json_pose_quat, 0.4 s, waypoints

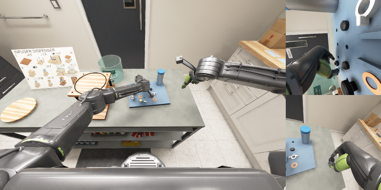R 482 -238 211, 9 14 -99, 83 -55 0, 8, tips 16 30 124, 16 61 126, 6 45 63, -10 43 56, -22 41 51. L 658 62 37, 34 66 -67, -89 46 0, 21, tips 15 -22 124, 15 -72 126, 6 -44 74, -10 -40 66, -22 -39 59. Base. Head 0 52. Camera 100 -2 600, 62 0 -78, 0 -100 0
{"right": {"position": [0.482, -0.238, 0.211], "rotation": [0.042, -0.878, -0.472, -0.074], "gripper": 0.008, "thumb": [0.016, 0.030, 0.124], "index": [0.016, 0.061, 0.126], "middle": [0.006, 0.045, 0.063], "ring": [-0.010, 0.043, 0.056], "little": [-0.022, 0.041, 0.051]}, "left": {"position": [0.658, 0.062, 0.037], "rotation": [0.346, -0.475, 0.780, 0.214], "gripper": 0.021, "thumb": [0.015, -0.022, 0.124], "index": [0.015, -0.072, 0.126], "middle": [0.006, -0.044, 0.074], "ring": [-0.010, -0.040, 0.066], "little": [-0.022, -0.039, 0.059]}, "base": [0.000, 0.000, 0.000], "head": [0.001, 0.899]}

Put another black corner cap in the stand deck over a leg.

{"right": {"rotation": [0.042, -0.877, -0.472, -0.074], "gripper": 0.000, "thumb": [0.016, 0.040, 0.121], "index": [0.017, 0.050, 0.123], "middle": [0.006, 0.044, 0.063], "ring": [-0.011, 0.043, 0.056], "little": [-0.021, 0.041, 0.051]}, "left": {"position": [0.658, 0.062, 0.028], "rotation": [0.347, -0.475, 0.780, 0.213], "gripper": 0.022, "thumb": [0.015, -0.022, 0.125], "index": [0.015, -0.073, 0.126], "little": [-0.021, -0.039, 0.059]}, "head": [0.000, 0.898]}
